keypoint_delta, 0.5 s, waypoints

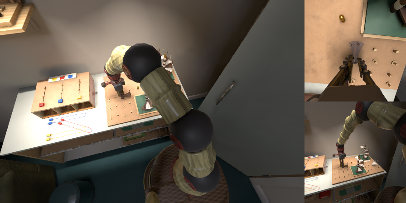R -221 828 530, 0 100 0, 38 0 -93, 17. Camera 876, 0 86 50, 100 0 0

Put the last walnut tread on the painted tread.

R550337485497499480501499525
